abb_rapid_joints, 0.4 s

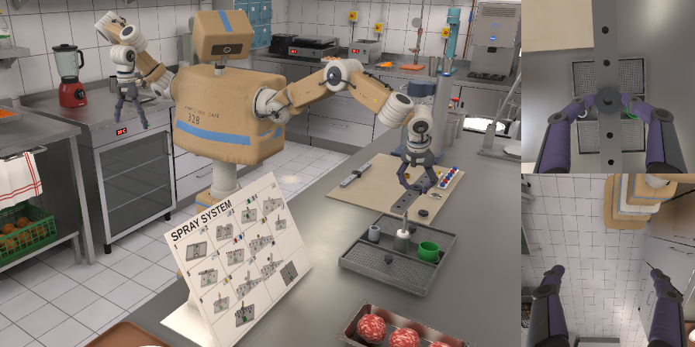R joints 149 27 -110 120 -71 49 92, 289 -193 289, 0 0 -100, 0 100 0, 126, tips 0 -74 146, 0 74 147. L joints -18 129 -63 63 -44 61 -24, 43 767 200, -30 1 -95, 2 100 0, 33, tips 0 25 146, 0 -24 146. Torso joints 551. Base. Camera 1319 1072 774, -76 -51 -40, -57 82 1
T_ROB_R: MoveAbsJ [149.5,26.7,-109.6,119.7,-70.7,49.2,92.5], vmax, fine, tool0;
T_ROB_R: g_MoveTo 126.1;
T_ROB_R: Set_thumb [0.0,-74.4,146.1];
T_ROB_R: Set_index [0.0,73.6,146.7];
T_ROB_L: MoveAbsJ [-17.6,128.6,-63.2,62.7,-43.9,60.8,-24.1], vmax, fine, tool0;
T_ROB_L: g_MoveTo 33.0;
T_ROB_L: Set_thumb [0.0,25.4,145.8];
T_ROB_L: Set_index [0.0,-24.2,146.5];
Set_torso [550.8];
Set_base [0.0,0.0,0.0];

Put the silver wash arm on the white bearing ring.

T_ROB_R: MoveAbsJ [149.6,26.9,-109.3,120.1,-70.6,49.3,92.9], vmax, fine, tool0;
T_ROB_L: MoveAbsJ [-17.2,128.6,-63.6,62.8,-43.9,60.8,-24.3], vmax, fine, tool0;
T_ROB_L: g_MoveTo 18.1;
T_ROB_L: Set_thumb [0.0,3.7,137.9];
T_ROB_L: Set_index [0.0,7.6,132.6];
Set_base [59.4,-0.1,0.1];
